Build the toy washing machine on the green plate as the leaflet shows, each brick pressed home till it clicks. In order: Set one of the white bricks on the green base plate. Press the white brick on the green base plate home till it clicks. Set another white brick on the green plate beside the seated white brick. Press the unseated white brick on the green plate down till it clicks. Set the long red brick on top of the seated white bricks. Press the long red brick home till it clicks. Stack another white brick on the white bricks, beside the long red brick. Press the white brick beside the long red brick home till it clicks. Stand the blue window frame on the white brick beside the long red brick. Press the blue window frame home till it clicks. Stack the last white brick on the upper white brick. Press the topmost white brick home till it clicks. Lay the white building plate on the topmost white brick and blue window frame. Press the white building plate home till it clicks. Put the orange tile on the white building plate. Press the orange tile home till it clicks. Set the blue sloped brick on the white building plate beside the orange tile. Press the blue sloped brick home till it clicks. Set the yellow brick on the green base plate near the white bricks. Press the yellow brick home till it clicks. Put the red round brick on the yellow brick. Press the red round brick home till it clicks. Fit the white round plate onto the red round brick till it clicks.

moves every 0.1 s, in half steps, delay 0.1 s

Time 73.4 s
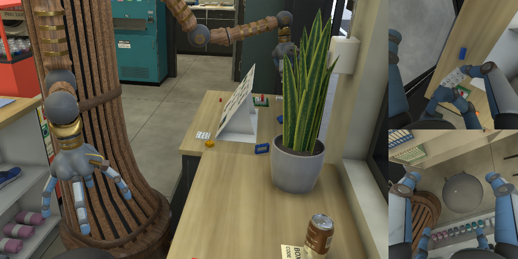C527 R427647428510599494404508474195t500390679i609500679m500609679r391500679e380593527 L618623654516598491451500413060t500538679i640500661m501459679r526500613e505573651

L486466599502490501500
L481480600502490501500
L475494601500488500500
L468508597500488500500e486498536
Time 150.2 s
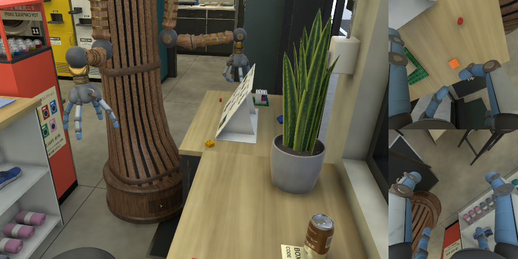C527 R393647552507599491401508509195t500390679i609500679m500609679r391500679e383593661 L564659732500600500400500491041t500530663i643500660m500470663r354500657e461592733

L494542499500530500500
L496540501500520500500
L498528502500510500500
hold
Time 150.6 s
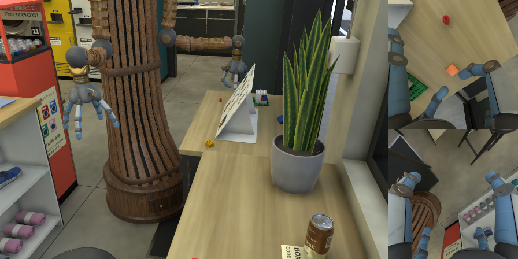C527 R393647552507599491401508509195t500390679i609500679m500609679r391500679e383593661 L563668731500600500401500511041t500530663i643500660m500470663r354500657e459591734

hold
L498524498
L499550494498502500500
L499550494
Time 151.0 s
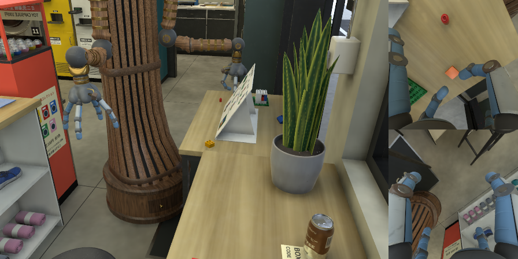C527 R393647552507599491401508509195t500390679i609500679m500609679r391500679e383593661 L563673731500600500401500512041t500530663i643500660m500470663r354500657e459591734

L500538498
L500526502500500498500
L498518502
hold
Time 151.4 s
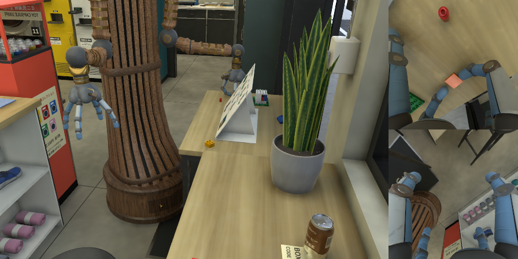C527 R393647552507599491401508509195t500390679i609500679m500609679r391500679e383593661 L563681730500600500401500513041t500530663i643500660m500470663r354500657e461592734

hold
L500504502t500501501m500499501
R500498502
Lt500498501i503500498m500502501
Lt500496501m500504501
hold
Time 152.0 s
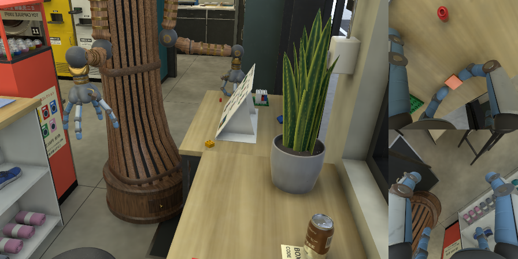C527 R392647552507599491401508509195t500390679i609500679m500609679r391500679e383593661 L563681730500600500401500513040t500530662i644500660m500470662r354500657e460592734

Lt500496501m500504501
Lt500496501m500504501
Lm500504501
Lt500496501m500504501
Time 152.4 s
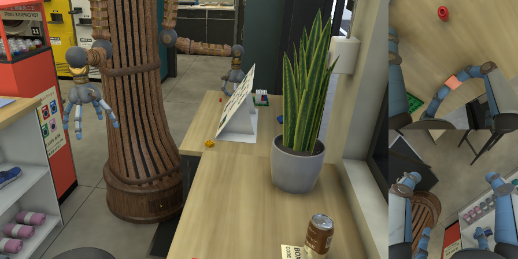C527 R392647552507599491401508509195t500390679i609500679m500609679r391500679e383593661 L563681730501600500401501513029t500524662i646500658m500475662r354500657e460592734

Lt500500499i499500501m500502499r501500501
Lt500498498i495500504m500504497r505500504
Li493500506r507500506
Lt500497499i492500506m500505498r508500506
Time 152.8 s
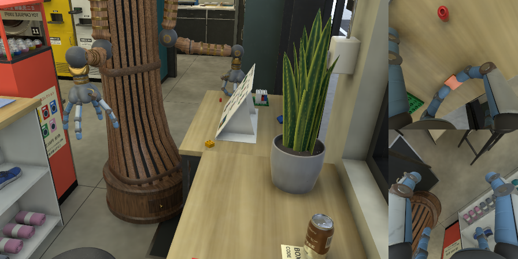C527 R392647552507599491401508509195t500390679i609500679m500609679r391500679e383593661 L563681730501600500401501513026t500523662i643500660m500477662r357500660e460592734

Li492500506r507500506
Li492500506r507500505
Lr507500505
hold
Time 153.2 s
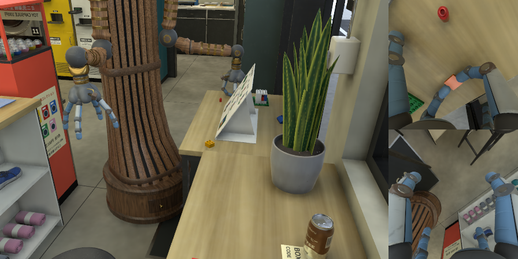C527 R392647552507599491401508509195t500390679i609500679m500609679r391500679e383593661 L563681730501600499401501513026t500522662i637500664m500477662r365500666e460592734

Li492500505r504500503
hold
hold
hold
L497500504
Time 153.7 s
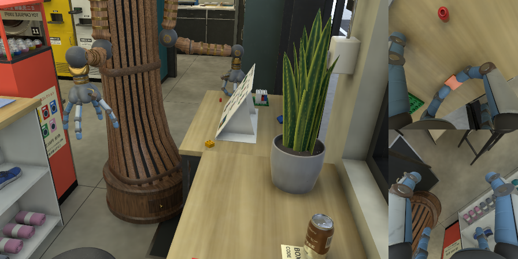C527 R392647552507599491401508509195t500390679i609500679m500609679r391500679e383593661 L563681730501600498401501513026t500522662i635500666m499477662r370500670e460592734

L497496504
L500490502
L500484502
L500478502t500497498i496500503m501505497r502500501
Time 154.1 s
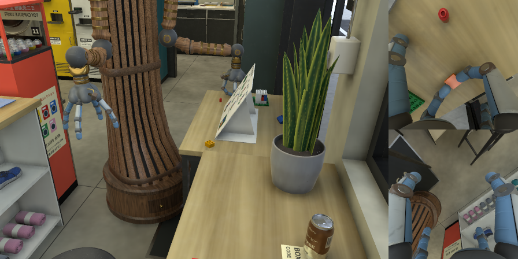C527 R393647552507599491401508509195t500390679i609500679m500609679r391500679e383593661 L563679730501600499401501512025t500522662i630500669m500478662r370500670e460592734

L500474502t500496498i495500503m501506497r503500502
L500482502t500495497i494500504m500507496r505500503
Li492500504r506500503
Li492500504m500508495r505500503
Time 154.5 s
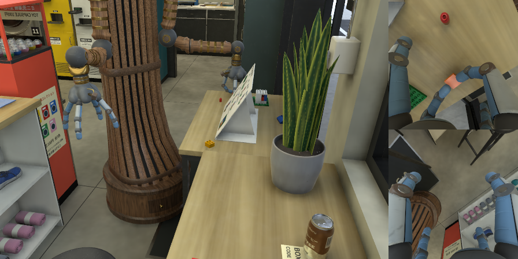C527 R392647552507599491401508509195t500390679i609500679m500609679r391500679e383593661 L563676730501600500401501512025t500522662i625500672m500478663r374500672e459591734

Li493500503r505500503
Li495500502r505500503
hold
L500500502i498500501r502500500
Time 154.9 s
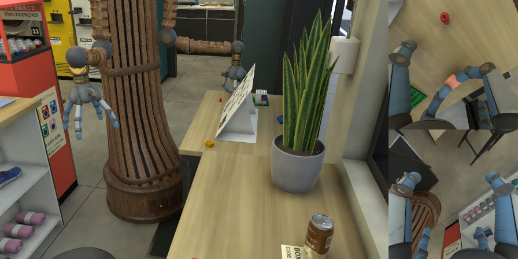C527 R393647552507599491401508509195t500390679i609500679m500609679r391500679e383593661 L563676730500600500401501512025t500522662i617500676m500478663r380500676e459591734

hold
Lr501500500
L500500502r502500501
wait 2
L513486498
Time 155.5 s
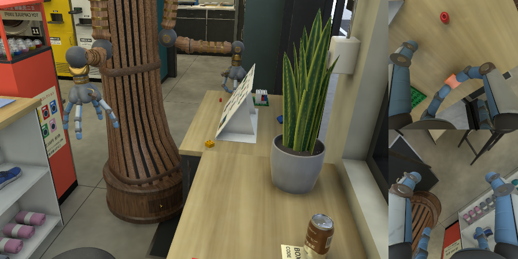C527 R393647552507599491401508509195t500390679i609500679m500609679r391500679e383593661 L563676730500600500401501512025t500522662i616500677m500478663r384500677e459591734

L529472495
L548456490
L562446485
L573442479
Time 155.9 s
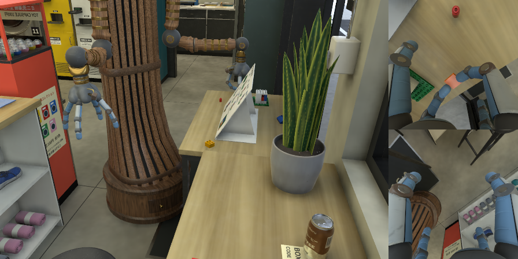C527 R392647552507599491401508509195t500390679i609500679m500609679r391500679e383593661 L571668728501600500401501512025t500522662i616500677m500478663r384500677e465592735

L580446474500502500500
L583456468
L584466462
L578484453
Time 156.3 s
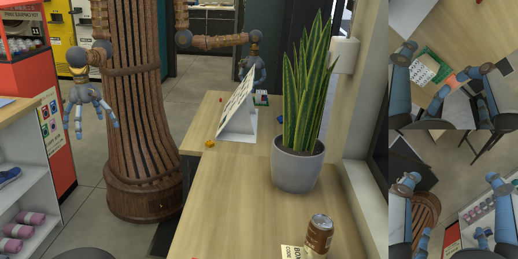C527 R393647552507599491401508509195t500390679i609500679m500609679r391500679e383593661 L589658721501600500401501513025t500522662i616500677m500478663r384500677e483593737

L568500447
L546508449
L526508460
L511510472
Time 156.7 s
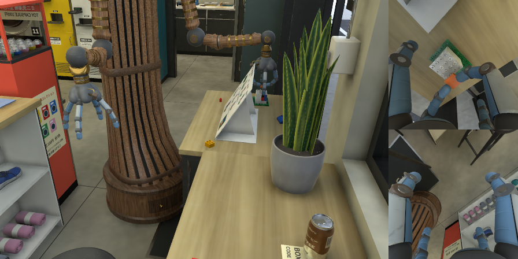C527 R393647552507599491401508509195t500390679i609500679m500609679r391500679e383593661 L602658710500600501401500513025t500522662i616500677m500478663r384500677e501591738

L505512483
L499508492
L498502500500502500500
hold
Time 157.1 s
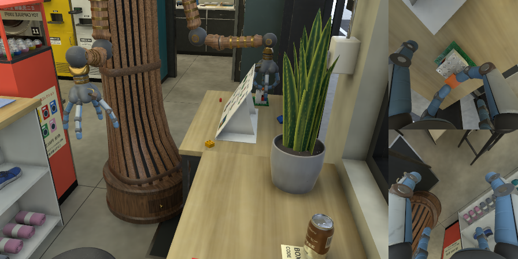C527 R393647552507599491401508509195t500390679i609500679m500609679r391500679e383593661 L604660707500600500401500513025t500522662i616500677m500478663r384500677e504590737

hold
L500500502498500500500
L498502502496500501500
L498504502
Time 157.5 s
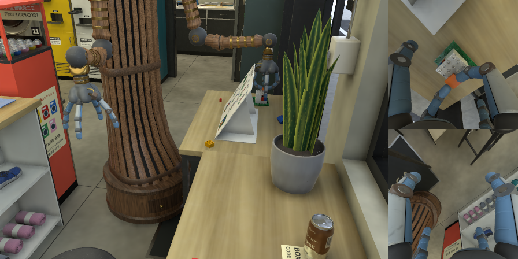C527 R393647552507599491401508509195t500390679i609500679m500609679r391500679e383593661 L604661707500600499401500514025t500522662i616500677m500478663r384500677e504590737

L500504502
L500504500
L498504500
hold
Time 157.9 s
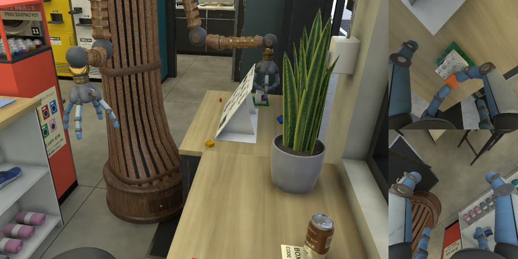C527 R393647552507599491401508509195t500390679i609500679m500609679r391500679e383593661 L604662707500600499401500514025t500522662i616500677m500478663r384500677e504590737

L498500502
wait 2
L498498502t500497499m500504498
L498496502t500501500m500501500
Lm500499500
L500494502t500502500m500498500
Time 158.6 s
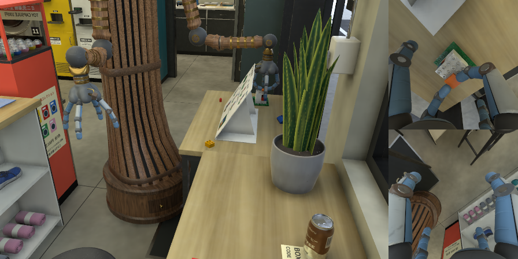C527 R393647552507599491401508509195t500390679i609500679m500609679r391500679e383593661 L604662707500600499401500514025t500522663i616500677m500478663r384500677e504590737

Lt500503500m500497500
L498492500t500505500i513500494m500494500r488500494
L498486500i521500489r483500491
L498482502t500503500i517500490r483500490
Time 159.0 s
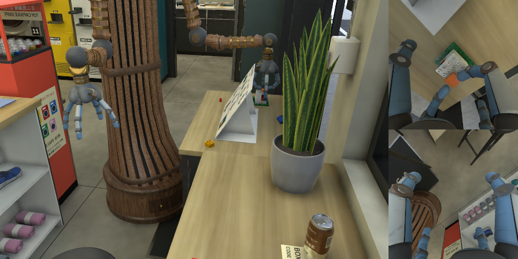C527 R393647552507599491401508509195t500390679i609500679m500609679r391500679e383593661 L604660707500600499401500514034t500527663i622500674m500474663r378500674e504590737

L498486502i515500489r484500489
Li511500491r487500490
Li510500492r489500491
hold
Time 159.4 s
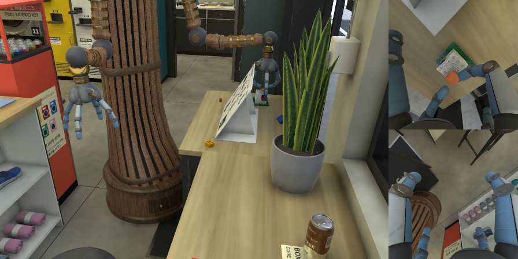C527 R393647552507599491401508509195t500390679i609500679m500609679r391500679e383593661 L604658707500600499401500514038t500528662i643500660m500471663r358500661e504590737

Lt500498500i503500497m500503500
L500500502t500492500m500508500
Lt500488500i501500499m500512500
L500500502t500498500m500502499
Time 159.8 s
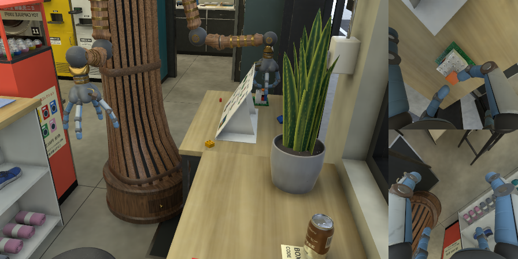C527 R393647552507599491401508509195t500390679i609500679m500609679r391500679e383593661 L604659707500600499401500514029t500524663i645500658m500475663r355500658e504590737

L500500500t500497498i498500502m500507496r502500502
L500502500t500498500i500500501m500502500r499500500
Lt500497499i499500501m500504498r501500501
L500500502t500493495i494500505m500511493r504500503
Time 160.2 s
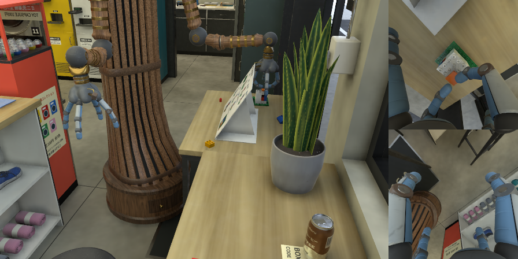C527 R393647552507599491401508509195t500390679i609500679m500609679r391500679e383593661 L604659707500600499401500514017t500518662i645500658m500482662r354500658e504590737

L500500502t500487490i492500506m500519485r508500506
L498504502t500487491i492500506m500518486r508500506
L498508502t500505506i505500496m500493508r492500493
L498512502t500507506i506500496m500492508r489500491
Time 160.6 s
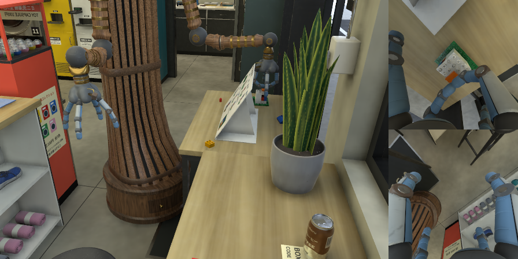C527 R393647552507599491401508509195t500390679i609500679m500609679r391500679e383593661 L604660707500600499401500514000t500509655i638500664m500494653r368500669e504590737

L498514500t500505505i501500500m500493507r491500493
L498516500t500502503i503500497m500495504r491500492
L498518502t500502502i502500498m500497503r495500495
L498516502t500501501i502500498m500500501r497500497
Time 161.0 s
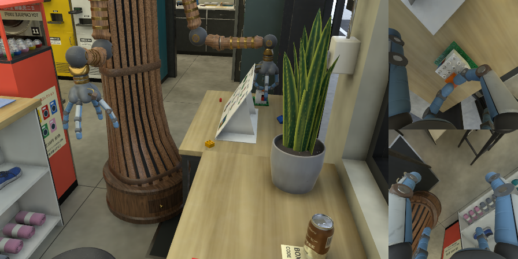C527 R392647552507599491401508509195t500390679i609500679m500609679r391500679e383593661 L604663707500600499401500514007t500514660i642500661m499487660r357500661e504590737

L500510502t500499500i498500501m501503499r502500502
L498498502t500498500i494500505m501505498r506500505
L498480502t500498500i492500506m500505498r507500506e501500508
L500462502t500503504i505500496m500494504r495500495
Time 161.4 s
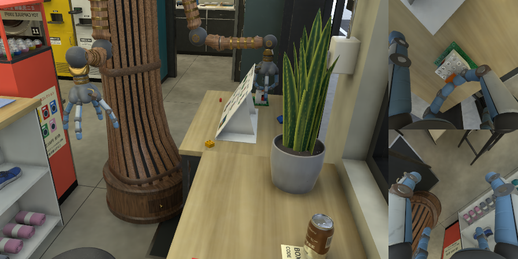C527 R393647552507599491401508509195t500390679i609500679m500609679r391500679e383593661 L604662707499600499401500514002t500513659i636500666m500491658r361500664e504590737

L500454502i506500495r495500496
L496468499t500503503i509500493r492500494
Li507500494m500497502
Lr495500496
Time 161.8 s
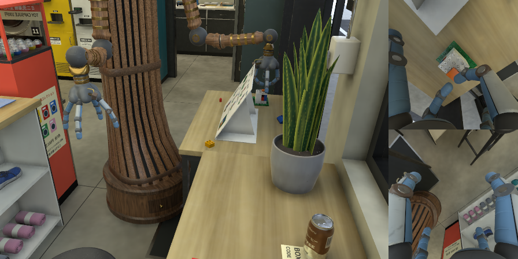C527 R393646552507599491401508509195t500390679i609500679m500609679r391500679e383593661 L604655707500600499401500514011t500515663i643500661m500485662r359500662e504590738

Lr495500496
L497498504
L485490514r498500498
L470484529r498500498
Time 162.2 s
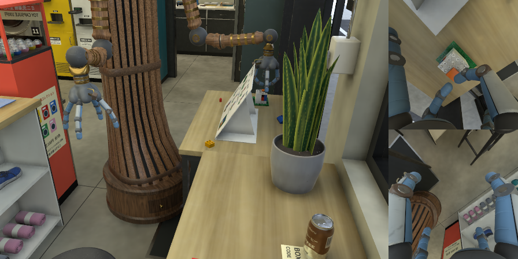C527 R393647552507599491401508509195t500390679i609500679m500609679r391500679e383593661 L603655707500600499401500514012t500516663i646500658m500484663r356500659e504590738

L455484547
L441490558r497500497
L436494564
L437494558
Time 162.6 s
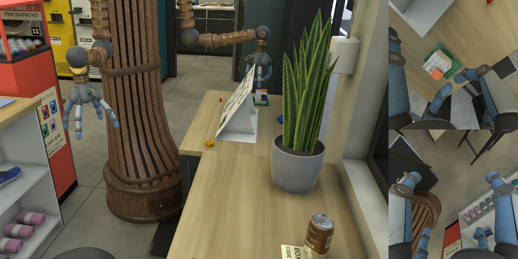C527 R393646552507599491401508509195t500390679i609500679m500609679r391500679e383593661 L593652718500600498401500514012t500516663i646500658m500484663r356500660e493592738

L461494515r496500496
L492492464
L522492433
L535494429
